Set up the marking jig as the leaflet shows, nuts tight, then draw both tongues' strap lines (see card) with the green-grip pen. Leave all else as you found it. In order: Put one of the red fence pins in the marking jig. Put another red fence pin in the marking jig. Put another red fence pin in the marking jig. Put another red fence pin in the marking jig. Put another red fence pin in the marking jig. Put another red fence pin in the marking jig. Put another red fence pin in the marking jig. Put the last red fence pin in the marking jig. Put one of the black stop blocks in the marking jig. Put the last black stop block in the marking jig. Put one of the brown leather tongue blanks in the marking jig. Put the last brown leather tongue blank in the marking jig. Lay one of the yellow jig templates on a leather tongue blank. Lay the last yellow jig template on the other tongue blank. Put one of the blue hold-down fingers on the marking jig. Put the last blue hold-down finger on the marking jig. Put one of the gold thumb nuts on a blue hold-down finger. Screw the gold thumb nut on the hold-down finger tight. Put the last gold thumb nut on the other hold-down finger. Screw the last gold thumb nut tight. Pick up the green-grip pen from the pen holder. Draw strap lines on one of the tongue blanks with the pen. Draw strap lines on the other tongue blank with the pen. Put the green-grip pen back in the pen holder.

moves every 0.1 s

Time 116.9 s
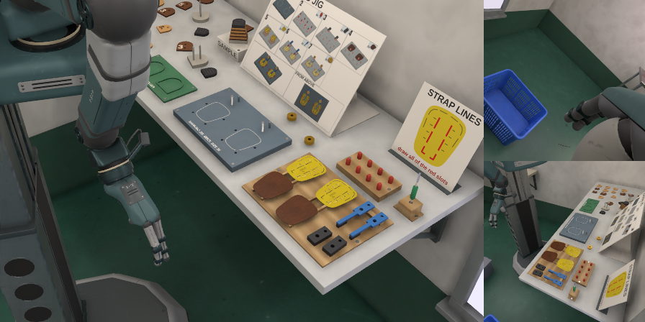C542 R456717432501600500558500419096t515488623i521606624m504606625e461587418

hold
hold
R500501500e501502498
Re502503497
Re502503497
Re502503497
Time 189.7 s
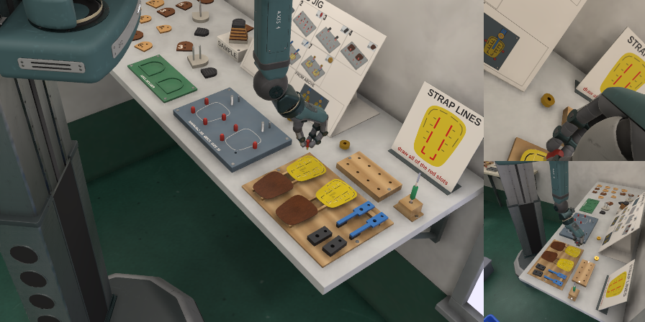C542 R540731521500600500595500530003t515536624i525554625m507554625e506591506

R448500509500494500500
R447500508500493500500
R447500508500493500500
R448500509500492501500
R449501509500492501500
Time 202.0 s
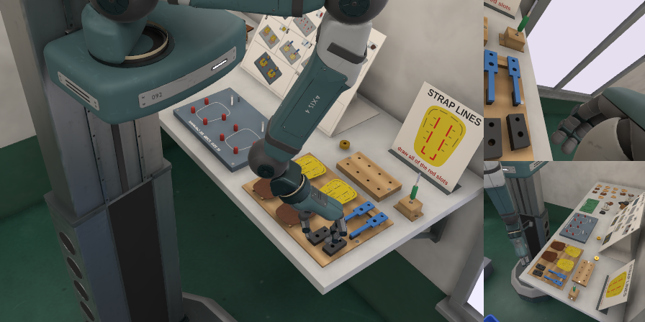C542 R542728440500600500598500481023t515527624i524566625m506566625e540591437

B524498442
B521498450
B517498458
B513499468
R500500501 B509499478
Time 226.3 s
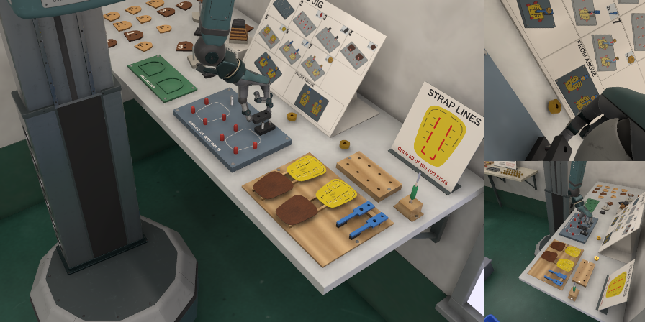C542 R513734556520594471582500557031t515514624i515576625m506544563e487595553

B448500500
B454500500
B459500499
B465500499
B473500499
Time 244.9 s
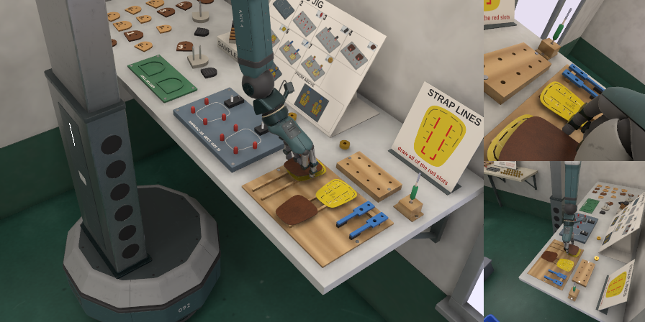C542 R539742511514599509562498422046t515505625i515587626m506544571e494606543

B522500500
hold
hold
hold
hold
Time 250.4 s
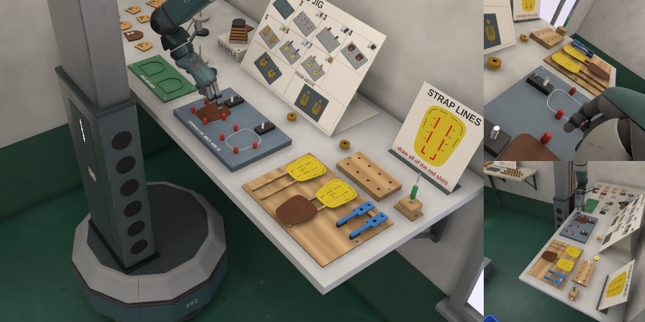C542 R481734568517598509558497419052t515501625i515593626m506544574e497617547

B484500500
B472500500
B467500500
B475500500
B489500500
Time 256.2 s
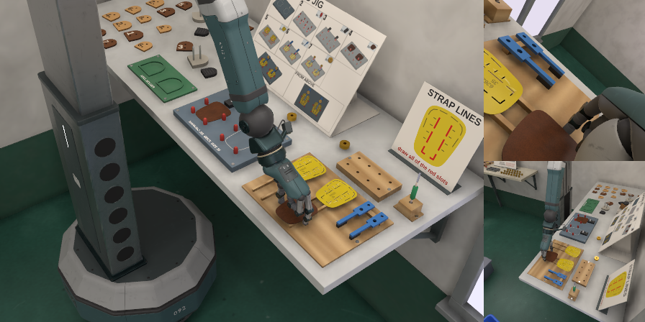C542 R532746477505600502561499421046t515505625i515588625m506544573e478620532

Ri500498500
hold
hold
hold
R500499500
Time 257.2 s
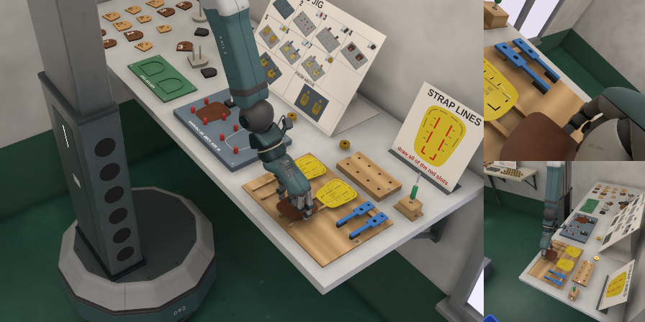C542 R532743477505600502561498421045t515505624i515587625m506544572e479616531

R500494501
hold
R500500500
hold
hold
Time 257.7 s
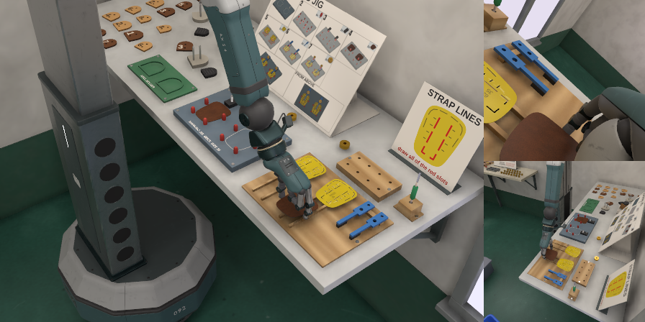C542 R532742477505600502561499421045t515505624i515587625m506544572e479614531

hold
B504500500
B517500500
B532500500
B542500500
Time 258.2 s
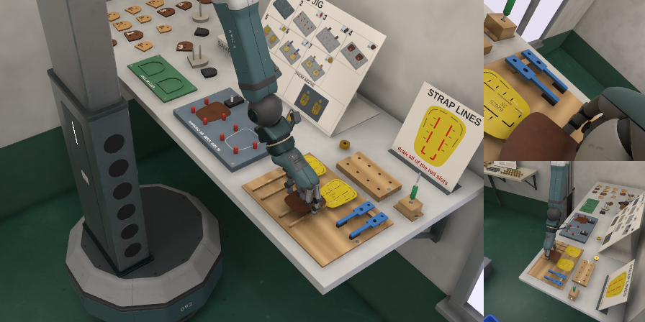C542 R537741481505600502561499421045t515505624i515587625m506544572e485614535

B541500500
B531500500
B514500500
hold
hold
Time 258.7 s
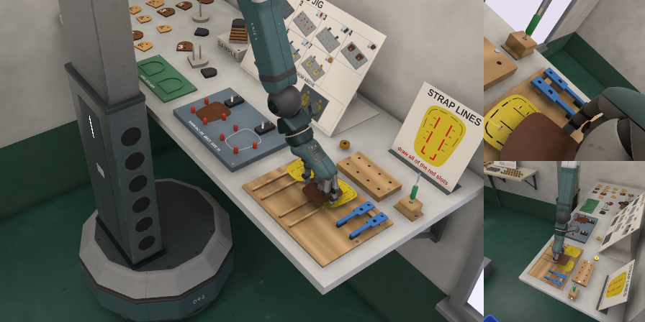C542 R548742489505600502561499421045t515505624i515587625m506544572e495614542

hold
hold
hold
hold
R497492502
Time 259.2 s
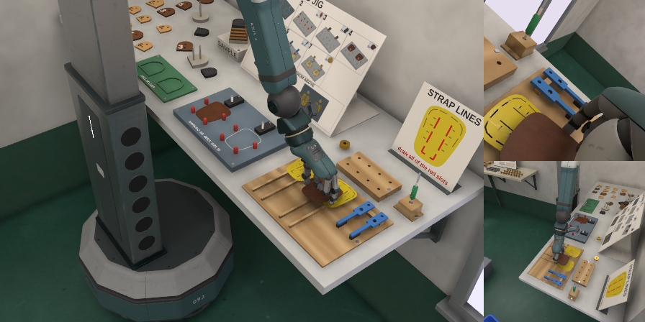C542 R548741489505600502561499421045t515505624i515587625m506544572e495614542

R494485507
R485484517
R475487527
R468491535501501500500
R464496539
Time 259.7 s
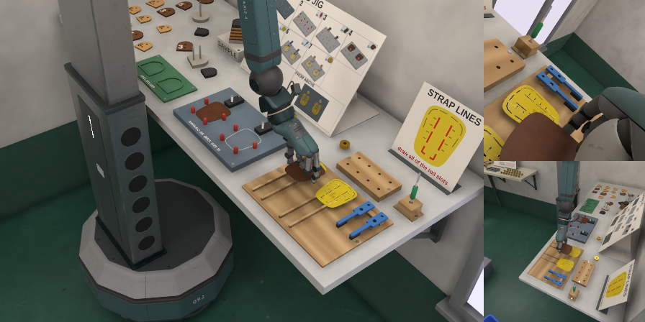C542 R538735499505600502561498421045t515505624i515587625m506544572e496600541

R462499541501501500500
R462499542501501500500
R462499542501501500500
R462499542502501501500
R462499541
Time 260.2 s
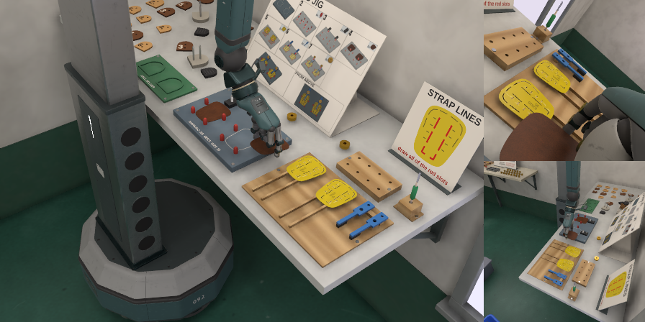C542 R518734521506600503559499419045t515505624i515587625m506544572e495593540

R463499539501501500500
R468502535
R475505528501501500500
R483509519
R490511511
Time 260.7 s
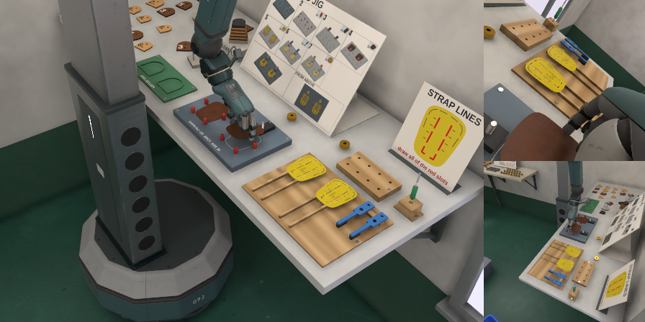C542 R503735538506600504558500418045t515505624i515587625m506544572e495597540

R495508505
hold
hold
R500500500
R500501500
R500505500
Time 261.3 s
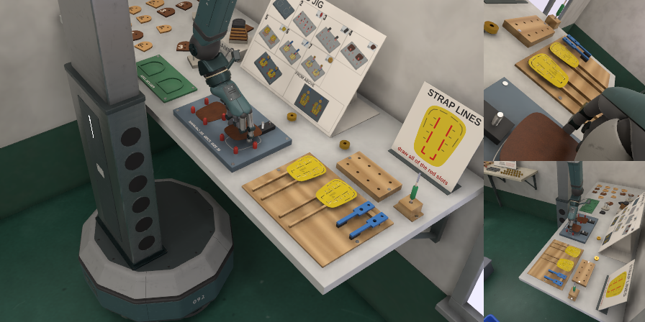C542 R501737539505600504558500418045t515505624i515587625m506544572e495600540

R500509501499499500500
R500510501
R501509500
R501508500
R501507501500500499500
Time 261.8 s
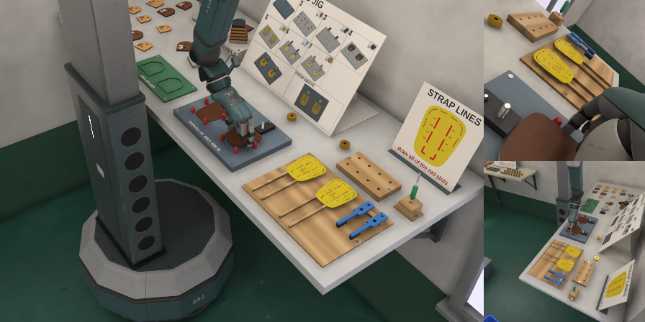C542 R502742539505600503558500419045t515505624i515587625m506544572e495605540

hold
hold
hold
Rt500501500i500499500
Rt500501500i500499500
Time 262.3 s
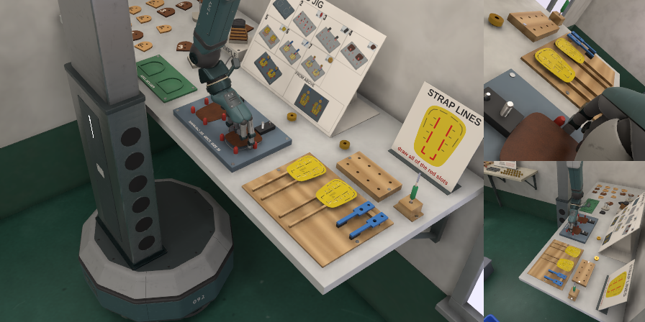C542 R502743539506600503558499419046t515505624i515587625m506544572e495606540

Rt500498500i500502500
Rt500495500i500505500
Ri500504500
Rt500498500i500504500m500500501
hold
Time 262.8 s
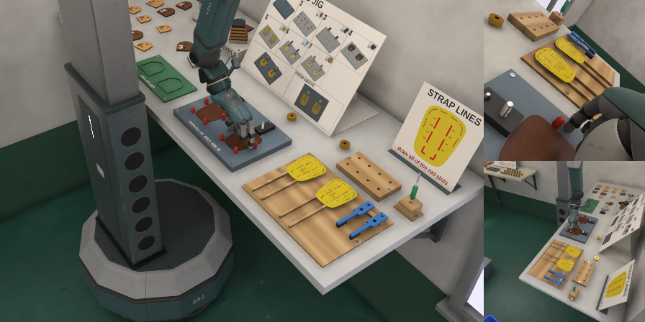C542 R502743539506600503558499419052t515501625i515592625m506544572e495606540

Ri500501500m500500502
R500495500
R500486500
R500480500
R500478500
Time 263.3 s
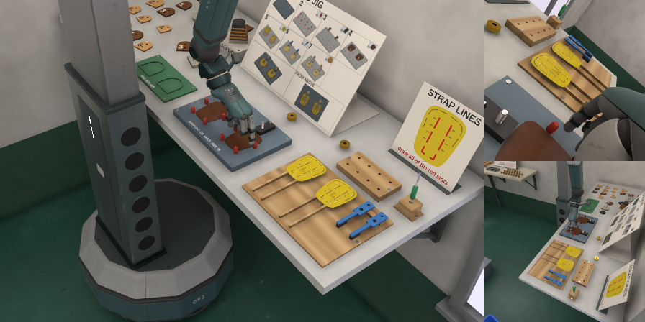C542 R502738539506600503558499419052t515501625i515593625m506544574e495601540

R500484500
R500492500
hold
hold
hold
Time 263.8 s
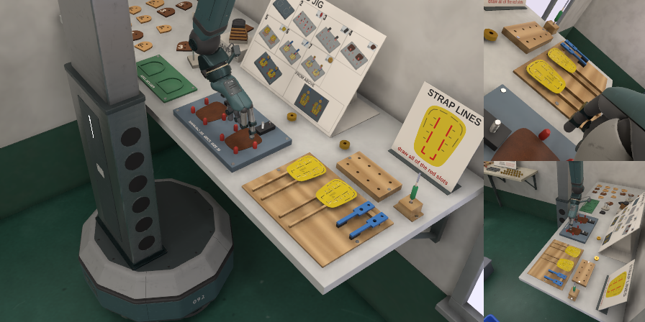C542 R502734539506600503558499419052t515501625i515593625m506544574e495597540

R508500494
R518500488501500499500
R529500480501500498500
R538500474501500498500t500497500i500502500
R543500470501501498500
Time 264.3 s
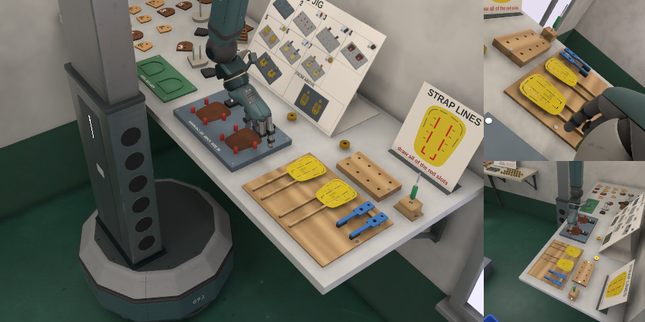C542 R516734530508600505558499419054t515500625i515594625m506544574e497595542

R545499469501501497500i500502500
R545499469501501497500
R544500470502501497500
R538505474501502498500
R530510480501501498500
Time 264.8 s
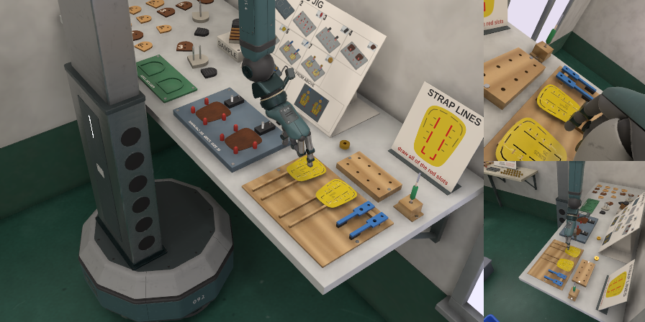C542 R537735516513599507556499417056t515498625i515595625m506544574e500597544

R517515488
R506517496
R500511500
R499504500
hold
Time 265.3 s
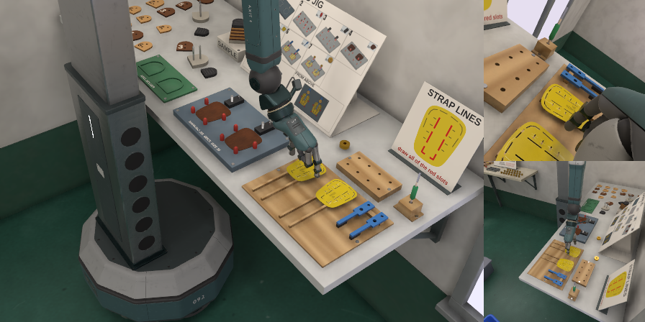C542 R541741513514599508556499417056t515498625i515595625m506544574e500604545

hold
R499504500500501499500t500504500i500496500
R499508501500502498500t500506501i500493501
R499510501t500503500i500497500
R500509501t500508500i500492500m500500499
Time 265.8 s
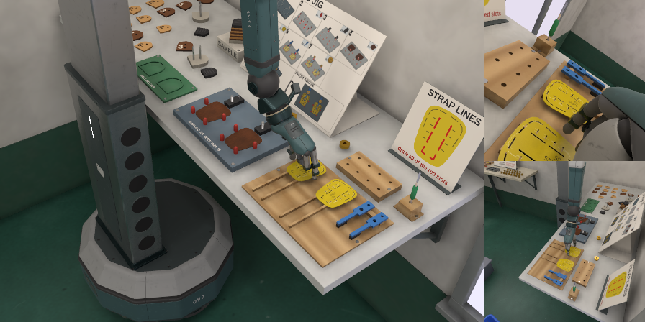C542 R541744513515599508555498416049t515503625i515590626m506544574e500607545

R500508500t500500499i500501499m500500501
R500507500t500508500i500492500m500500499
R499504500t500496500i500504500m500500501
Ri500504500
Rt500496500i500506500
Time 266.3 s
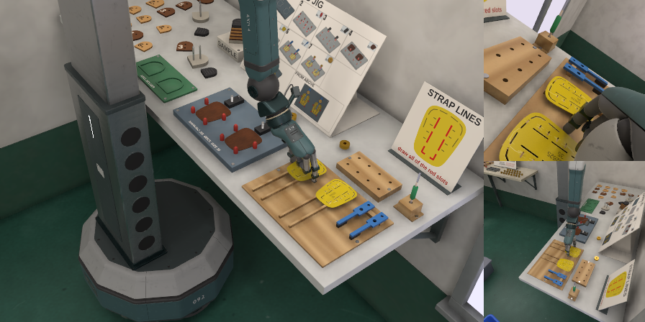C542 R541746513515599508554498416047t515504625i515590626m506544574e500610545

Ri500502500
Rt500502500i500496500
Ri500496500
Ri500496500
Rt500503500i500496500
Ri500496500
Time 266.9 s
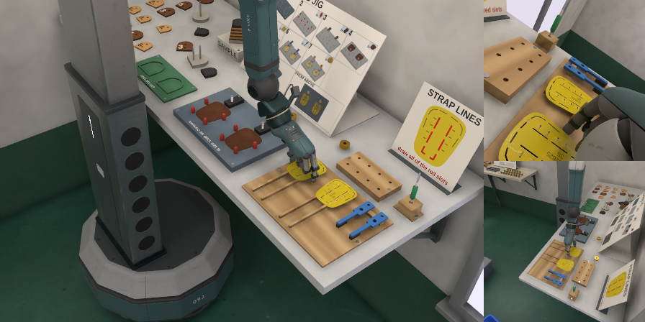C542 R541746513515599508554498416047t515504625i515588625m506544575e500610545

Rt500500499i500501500
Ri501500500m500500499
Rt500501500i500499500m500500498
hold
R500501500t500503501i500498500
Ri500498500
R500501500
Rt500502500
R500500500m500500499
R500499500
R500495499
